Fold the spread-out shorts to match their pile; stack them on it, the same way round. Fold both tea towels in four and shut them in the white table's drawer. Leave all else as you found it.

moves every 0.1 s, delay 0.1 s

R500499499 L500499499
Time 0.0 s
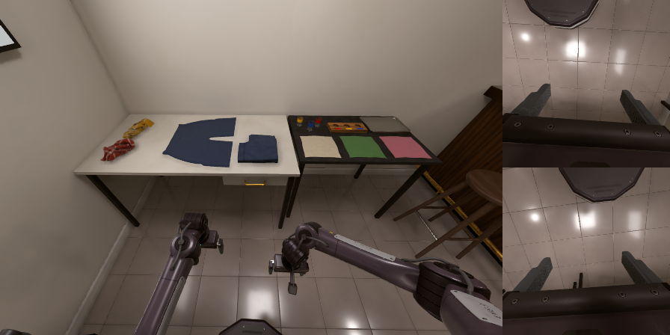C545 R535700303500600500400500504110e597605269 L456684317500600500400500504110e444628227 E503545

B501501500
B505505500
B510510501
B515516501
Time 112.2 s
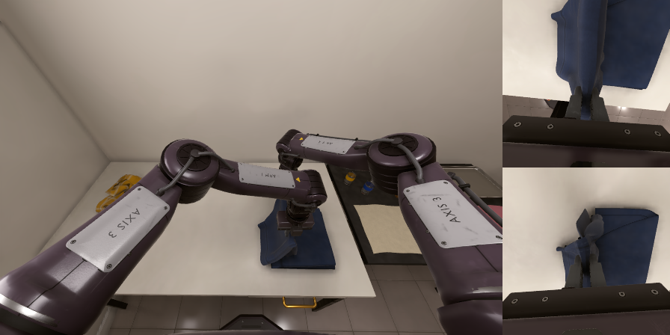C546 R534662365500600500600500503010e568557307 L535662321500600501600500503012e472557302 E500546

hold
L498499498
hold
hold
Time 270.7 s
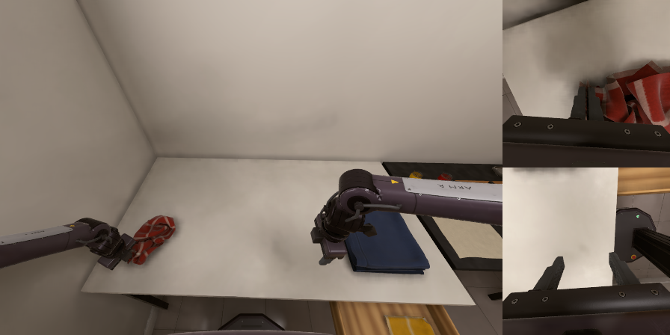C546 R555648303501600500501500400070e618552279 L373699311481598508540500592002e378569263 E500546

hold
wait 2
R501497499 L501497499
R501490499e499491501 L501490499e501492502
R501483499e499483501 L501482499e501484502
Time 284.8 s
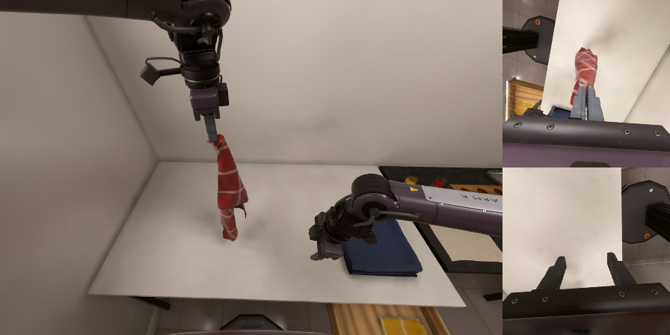C546 R548646305486598511487510401064e622553271 L477566338500600500477500597002e431492275 E500546

R488493504507508508497 L503500503500488500500
R488494504506507509497 L503500503500487500500
R488494504506507509497 L503500503500487500500e509501503
R489493504506508508497 L503499502500488500500e511499500
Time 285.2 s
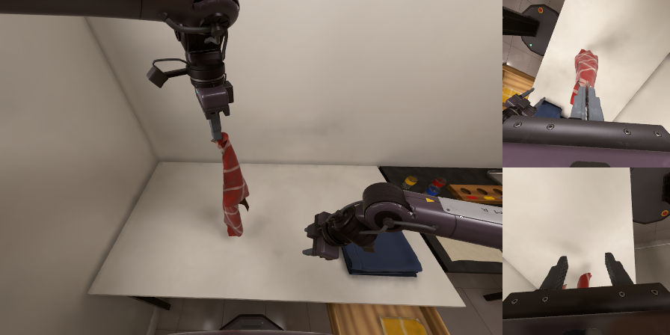C546 R544643308477595522476516404058e626555264 L479566340499600500462500592002e433493278 E500546

R489493503506508508497 L503499502500488500500
R488493504507507509497 L503499502501488499500
R488493504507507509497 L503499502501487499500
R489493504506508508497 L502500502500487500500e511500502
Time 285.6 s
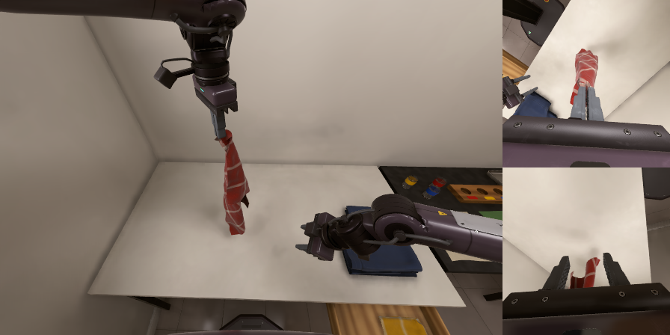C546 R539640310467588535461521410052e628556258 L481566342500600500443499582002e436493278 E500546

R489493504506507508497 L502500503500488500500
R489493504507507509497 L503499503500488500500e511501502
R489493504507508509497 L504500502500488500500
R489492504506508509497 L503499502500488500500
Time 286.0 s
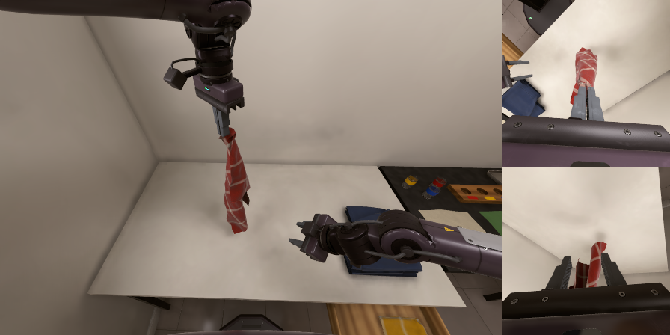C546 R534637312461579547448523418046e629557253 L483566344500600500428500570002e439493279 E500546

R489492504506507508497 L502499502500487500500
R489493504507507508497 L503500502500487500500e509502504
R489493504507507509497 L503500503500488500500e510500501
R490492503507508509497 L503499502501488499500
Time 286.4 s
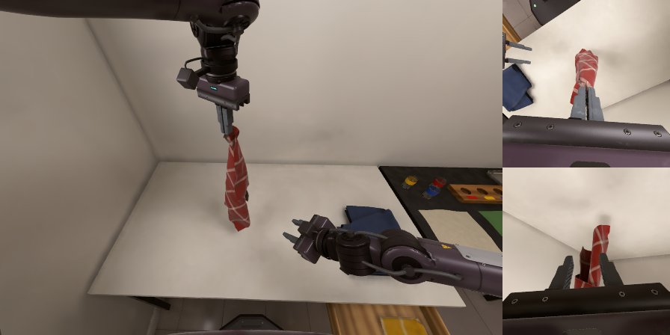C546 R530635315457569558436522426040e630559252 L485566345499600500416500554002e442494280 E500546

R490492503506508509497 L503499502501487499500
R489492504506508508497 L502499502500487500500
R489492505507508508497 L503500503500488500500e513503502
R491492504507507509496e490516519 L503500503500488500500
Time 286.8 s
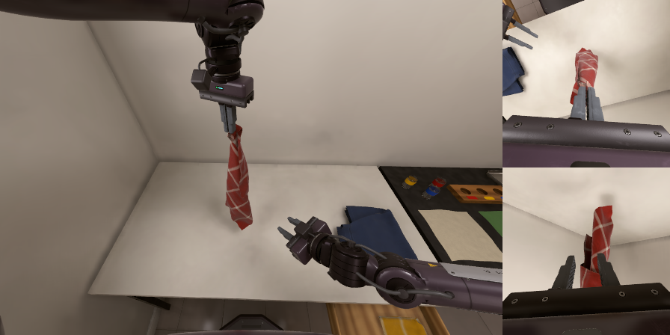C546 R526632317456558569425519437034e628564255 L487566347500600500407500538002e444495282 E500546

R491492504507507509500 L503499502500488500500
R490491504507508508500 L503499502500488500500e510503503
R490492503507508508500 L503500502500488500500
R491492503507508509500 L503499502501487500500
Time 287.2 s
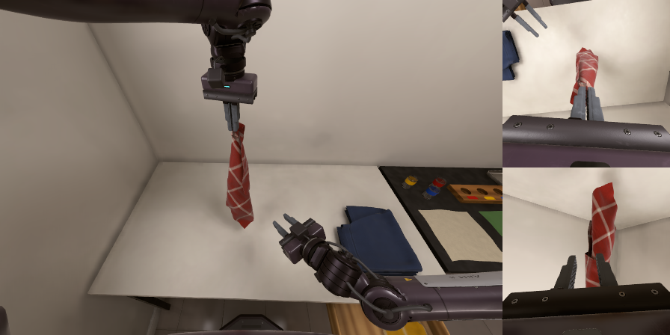C546 R522628319458545579416515447030e623572263 L489566349499600500402500520002e447496282 E500546

R491491504507508509500 L503500502500487500500
R490491504506508509500e480530509 L502500502500488500500
R491492503506508509500e480533502 L503500502500488500500e509504503
R492493502506508508500e481532497 L503499502500488500500
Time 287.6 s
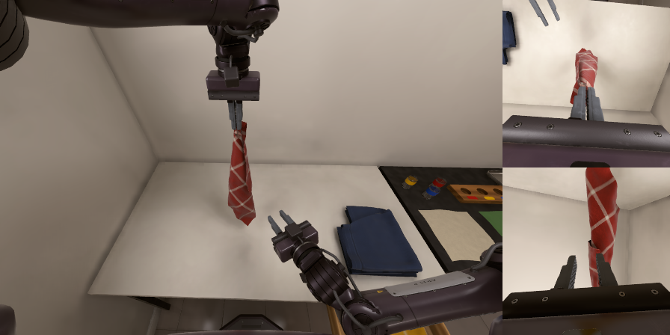C546 R518625321462532587409507458030e615585269 L491566351499600500400499501002e451498284 E500546

R493494501505506506500e484525496 L502499501501490500500
R495495501504505505500e488517497 L501499500501493500500
R497496500e493509498 L499499499500496499500
hold
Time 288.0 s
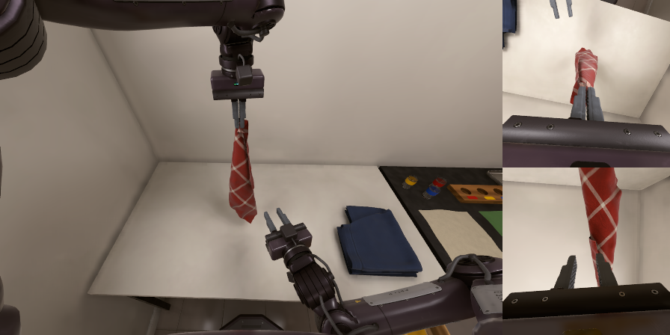C546 R516623322468522592405500468030e608596267 L492566352499600500401499486002e453499284 E500546

hold
hold
hold
hold
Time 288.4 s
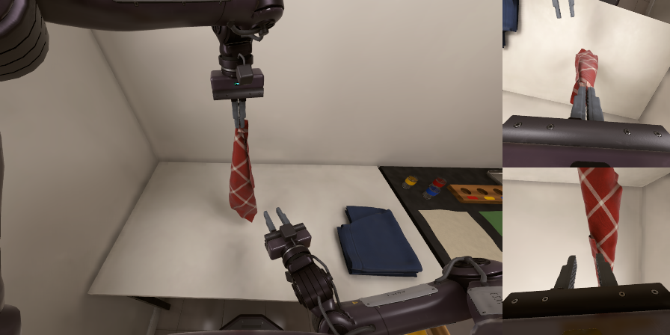C546 R515622322469521593405500468030e608597267 L492566352500600500401500485002e453499284 E500546

R498500498
R497500498
hold
hold
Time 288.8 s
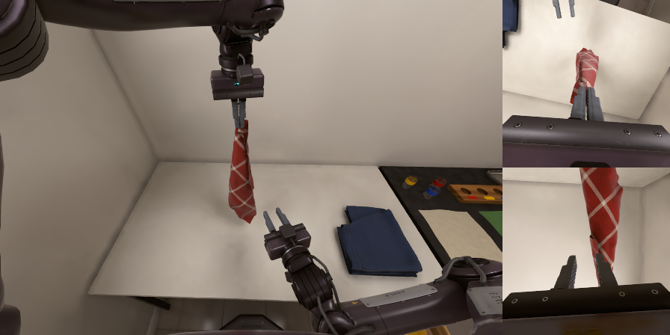C546 R515623322469521593405500468030e608597267 L492566352500600500401500485002e453499284 E500546

R499499498
hold
hold
hold
